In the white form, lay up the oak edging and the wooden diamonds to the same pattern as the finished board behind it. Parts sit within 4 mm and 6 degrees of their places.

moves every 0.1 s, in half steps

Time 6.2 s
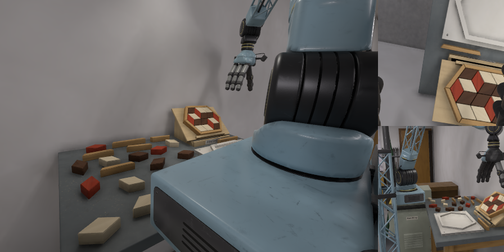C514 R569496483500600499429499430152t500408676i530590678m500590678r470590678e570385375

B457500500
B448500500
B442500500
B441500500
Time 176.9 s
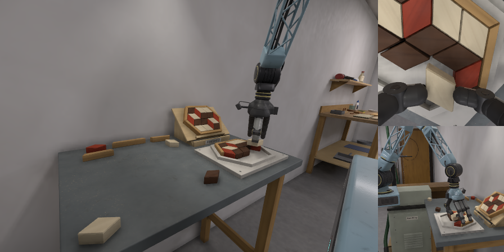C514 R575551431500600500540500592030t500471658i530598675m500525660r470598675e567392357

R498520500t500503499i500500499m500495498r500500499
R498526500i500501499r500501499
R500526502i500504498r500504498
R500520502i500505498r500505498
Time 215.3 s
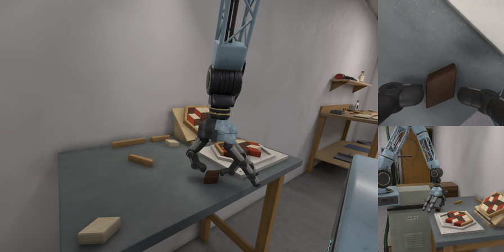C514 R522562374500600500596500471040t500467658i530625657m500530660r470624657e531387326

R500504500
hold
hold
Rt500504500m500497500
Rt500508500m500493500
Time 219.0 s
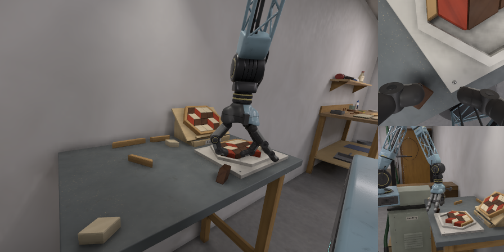C514 R540552387500600500600500502040t500467658i530625657m500530660r470623659e544383327

R447516448500496500500
R465512465
R478508480
R490504491
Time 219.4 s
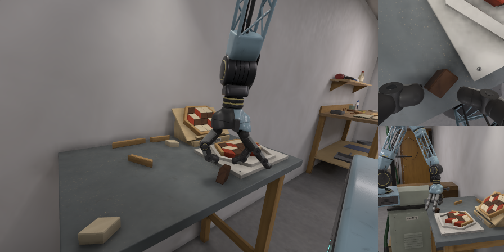C514 R531555378500600500600500503040t500467658i530625657m500530660r470623659e540383324

hold
hold
hold
R500494500
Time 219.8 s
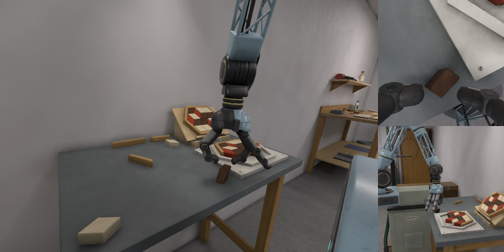C514 R531554378500600500600500503040t500467658i530625657m500530660r470623659e540383324

R502486499500498500500
R510484494500492500500
R514486491500486500500
R512492495498470500500
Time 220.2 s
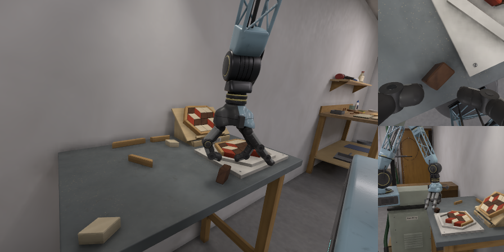C514 R533551377500600500599500512040t500467658i530625657m500530660r470623659e543381321

R507496498498456500500
R502500500500446502500
R502500499500440502500
R504500499500438502500
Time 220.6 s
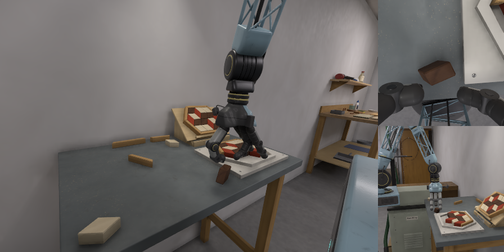C514 R534551377499600499585501552040t500467658i530625657m500530660r470623659e548380323

R502500499500438502500
R504500499500438502500
R504498499500438502500
R502498499500438502500
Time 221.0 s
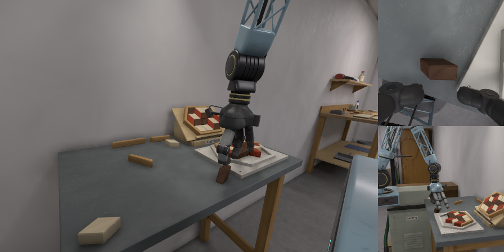C514 R535551376498600498557502582040t500467658i530625657m500530660r470623659e552380325

R502500499500438502500
R502500499500438502500
R504500499499438504500
R504500499499438504500
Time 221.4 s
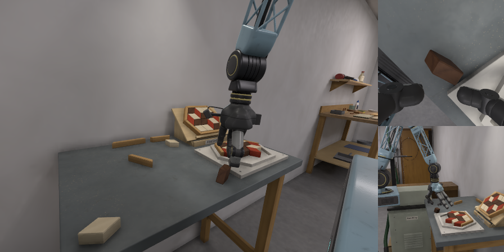C514 R535551376497600496506504600040t500467658i530625657m500530660r470623659e556379327

R504500499501438502500
R502500499501438502500
R502500499499438504500
R504500499499438504500
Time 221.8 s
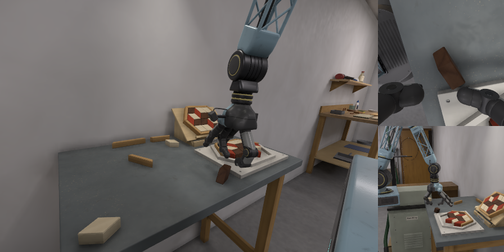C514 R536551376497600495459503591040t500467658i530625657m500530660r470623659e560379329

R504500499501440504500
R502500499501440504500
R504500499501438504500
R504500499501438504500
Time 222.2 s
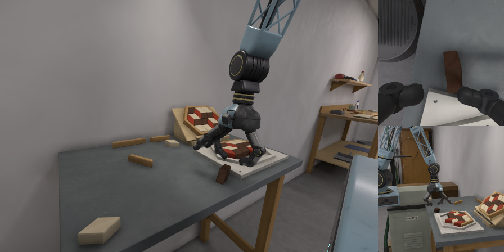C514 R537551375496600494422500563040t500467658i530625657m500530660r470623659e564379331

R504500499501438504500
R502500499501438504500
R502500499501438504500
R504500499502438507500
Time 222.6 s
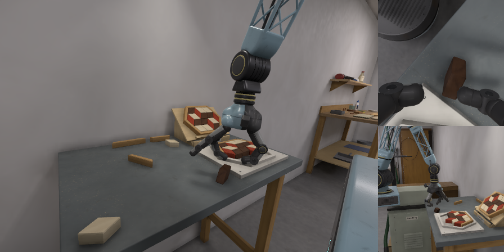C514 R537551375495600493402496520040t500467658i530625657m500530660r470623659e568380333

R504500499502438507500
R504500499501440504500
R502500499501438504500
R502500499502438507500
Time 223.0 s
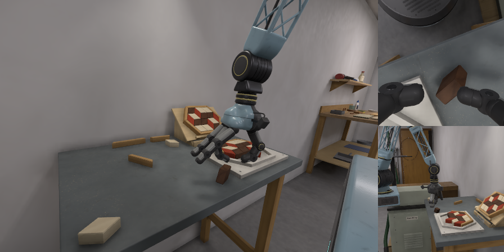C514 R538551374494600492403493478040t500467658i530625657m500530660r470623659e573380335

R505500497502438507500
R503500497502438507500
R502502499502440507500
R502502499503450505500
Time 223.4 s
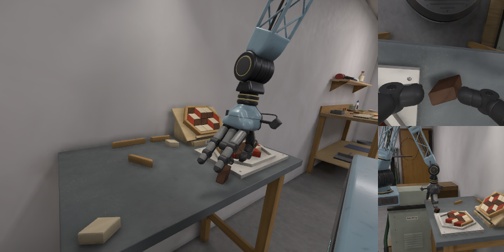C514 R538551374493599491427488433040t500467658i530625657m500530660r470623659e578380337

R502500499501462502500
R500498498501474502500
R502500500501486502500
R500500500500494502500
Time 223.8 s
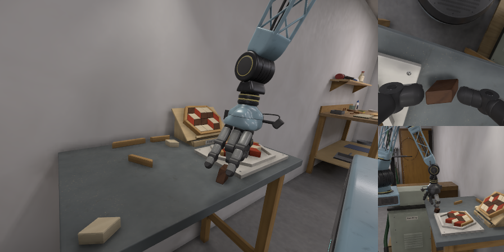C514 R539551374492599491440488421040t500467658i530625657m500530660r470623659e580381338

R500500500
hold
hold
R500504500t500503500m500498500r500502498
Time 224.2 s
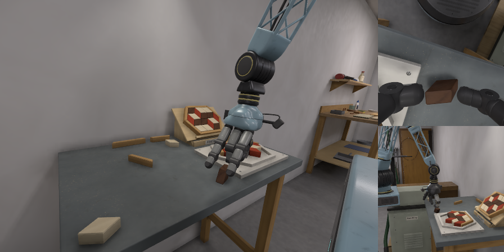C514 R539551374492599490440487421040t500467658i530625657m500530660r470623659e580381338

R498508500t500506500m500494500
R498512500500498500500t500509500m500491500
R499514498t500510500m500495500
R499512498t500503500m500494500
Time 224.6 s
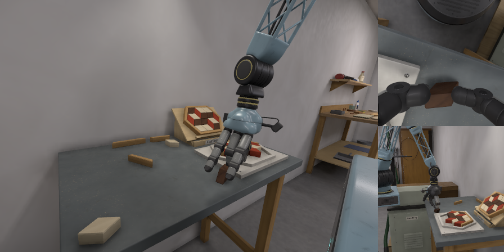C514 R538554374492599490441487420024t500476658i530625657m500523660r470622659e580382341

R498512500t500501500m500496500
R500518500t500501500
R500524500t500503500
R500530500t500500499m500498499r500502498
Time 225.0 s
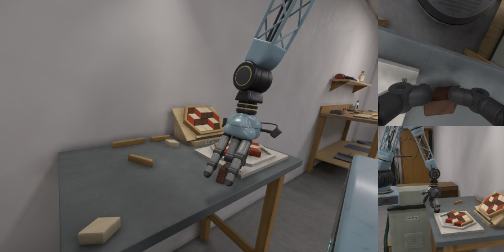C514 R538558374492599490441487420019t500477658i530625657m500519660r470622659e579384345

R500530500t500502498i500495504m500495497r500499500
R500524498t500500499i500501500m500499500r500503497
R500516500t500502499i500499501m500498499r500503497
R495508503t500501501i500502498m500502502r500503497
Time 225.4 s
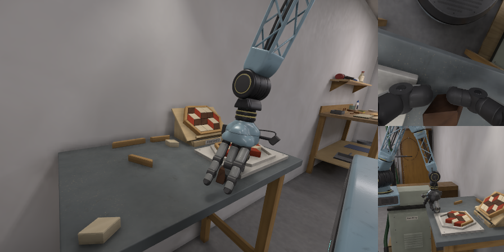C514 R538563373492599490441487420016t500478657i530624658m500517659r470620661e577387351

R488502507m500502501r500503497
R486492509r500503497
R487484509r500507494
R486482509
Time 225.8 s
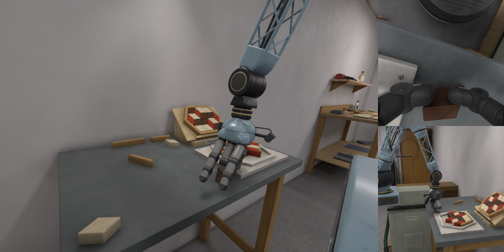C514 R536562375492599490441488420016t500479658i530624657m500518660r470619662e576387350

R483484510500498500500r500505496
R481486512r500503497
R481488512r500501499
R481490512
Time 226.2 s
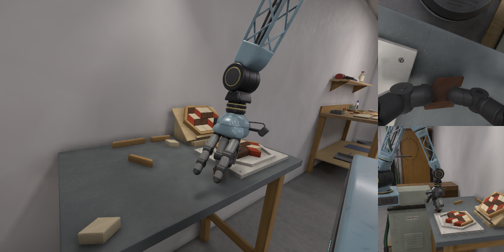C514 R531558378493599490442488420017t500479658i530624657m500519660r470624657e575386349

R481490512
R476484515
R473476518
R476474515
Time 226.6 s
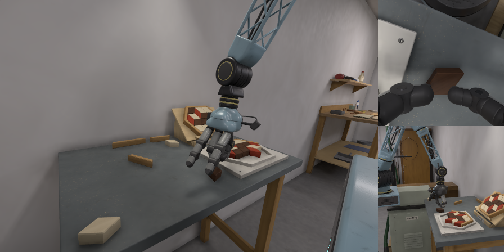C514 R527555381493599490442488420017t500479658i530624657m500519660r470625657e574386348

R481474512
R490484508
hold
R500500500
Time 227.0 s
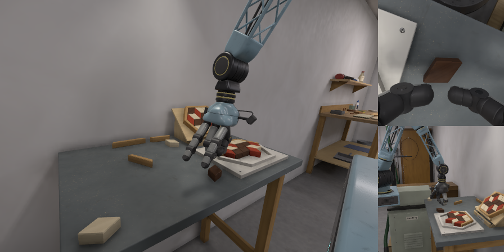C514 R524552383493599490442488420017t500479658i530624657m500519660r470625657e574385346

hold
Rt500499500m500502500
R500502500500504498500t500495500m500505500
R500502500500506498500t500492500m500508500
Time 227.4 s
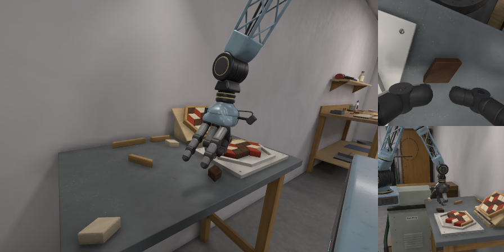C514 R524552383493599490440488421022t500477658i530624657m500521660r470625657e574385346

R499502498502512499500t500489501m500510500
R501502496503518497500
R499504494503526495500t500495500
R500506492504532493500
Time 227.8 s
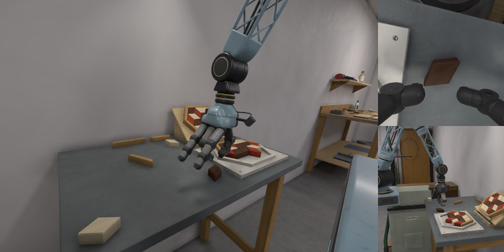C514 R524553382495600493428492431039t500468658i530624657m500530660r470625657e570384344

R500506492506538493500
R500506492508540494500
R500506492506536493500
R499506494505528495500
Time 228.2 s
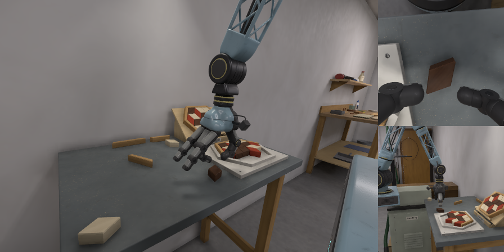C514 R524554380499600499411498454040t500467658i530624657m500530660r470625657e563383340

R501504496503518497500
R501500496502510499500
R500500500
R500500500500502500500
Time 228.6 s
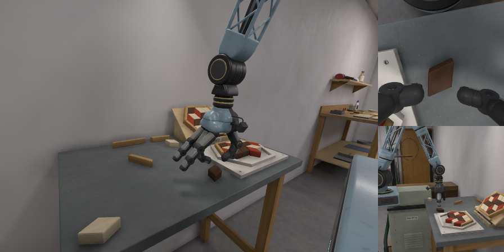C514 R524555380500600500408500460040t500467658i530624657m500530660r470625657e560383338

hold
hold
R500514500
R500528502
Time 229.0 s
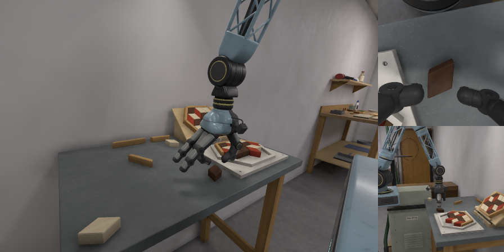C514 R524556380500600500408500461040t500467658i530624657m500530660r470625657e560383339

R500534502
R500530500
R500522498
R500512500
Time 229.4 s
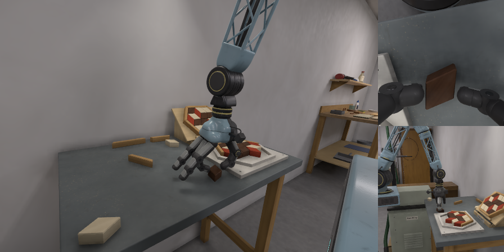C514 R524562380500600500408500461040t500467658i530624657m500530660r470625657e556387345

R500504500
R500502500
hold
hold
Rt500504500m500498500
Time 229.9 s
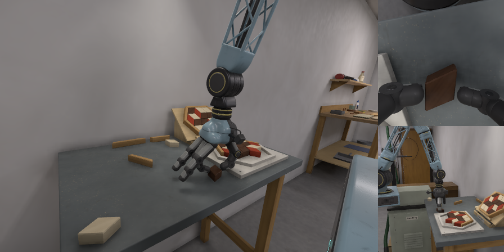C514 R524563380500600500408500461040t500467658i530624657m500530660r470625657e556387346

Rt500507500m500494500
Rt500510500m500491500
Rt500509500m500495500
Rt500498499m500499499
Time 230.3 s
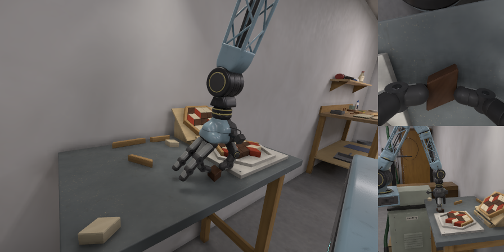C514 R524563380500600500408500461030t500473659i530624657m500527661r470625657e556387345

Rt500499498i500498502m500495497r500497502
Rt500501497i500495505m500492496r500493506
Ri500493506m500494497r500493506
R500498500500502500500t500504498i500492506m500494498r500492506
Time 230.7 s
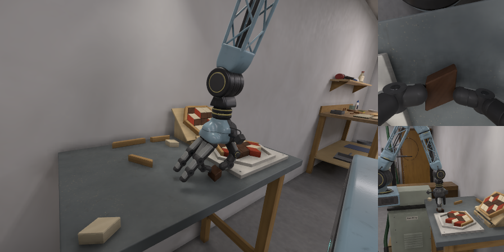C514 R524563380500600500408500461031t500471658i530620661m500525660r470619661e556387346

R500492500i500492506r500492506
R500482500i500492506r500492506
R502466500i500492505r500492505
R504452501500502500500i500492505r500492505
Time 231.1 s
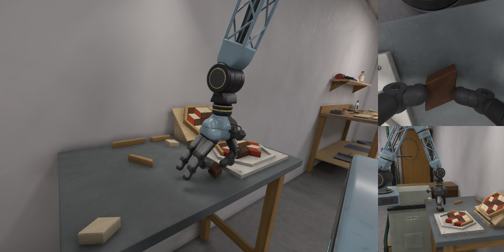C514 R524559380500600500408500462031t500471658i530610668m500525660r470610669e558385342

R509454506500520500500i500492505r500492505
R516464512500540500500i500492505r500492505
R524474520498554500500i500492505
R531480524498560500500i500493504
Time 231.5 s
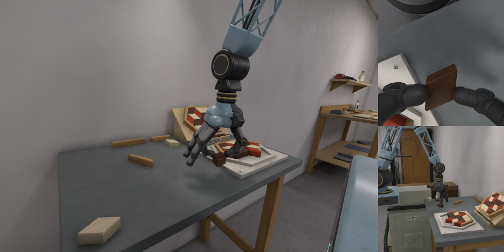C514 R528551382500600500401500487031t500471658i530601674m500525660r470600674e562381335

R535488527500560500500
R535496527500560500500
R537498527500562500500
R537500527500562500500
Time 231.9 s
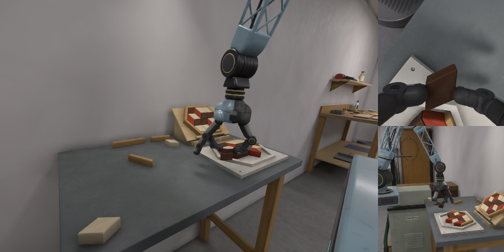C514 R535549388500600500406500533031t500471658i530597676m500525660r470599675e563381334

R537500527500560500500
R536500529500560498500
R537500527500560498500
R537500525500560500500
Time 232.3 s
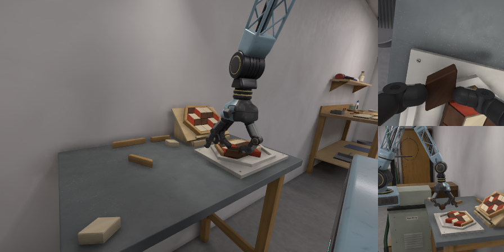C514 R542549394500600500427500568031t500471658i530597676m500525660r470599675e562381336

R537500527500562500500
R536500529500560500500
R534500529500560500500
R537500527500560498500
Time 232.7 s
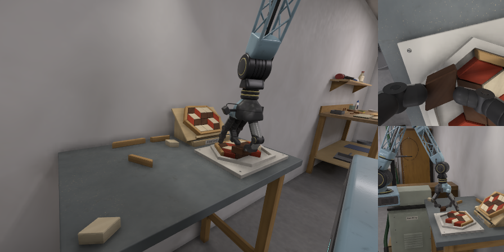C514 R551549401500600499471500596031t500471658i530597676m500525660r470599675e562383338

R537498527500560498500
R537500527500560500500
R537500527502562500500
R536500529502562500500
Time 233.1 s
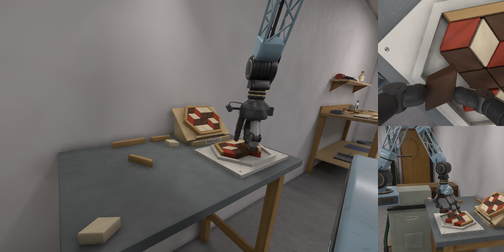C514 R558549406500600499512501599031t500471658i530597676m500525660r470599675e560384341

R537500527500560500500
R537502527500560498500
R537502527500560498500
R535500527500560500500
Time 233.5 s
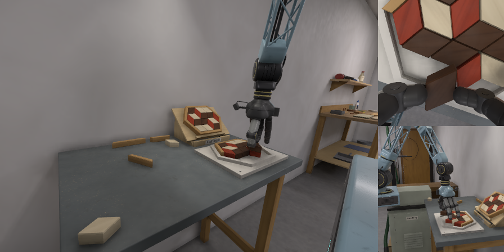C514 R566549412500600500556500583031t500471658i530597676m500525660r470599675e558386345

R537500527500560500500
R536502529500560500500
R534504529502560500500
R535504527502560499500
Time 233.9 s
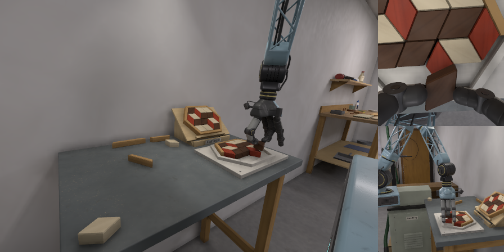C514 R575550419500600500590500544031t500471658i530597676m500525660r470599675e555390350

R532504522500550498500
R523504516500538500500
R516502512500526500500
R509500506500514500500
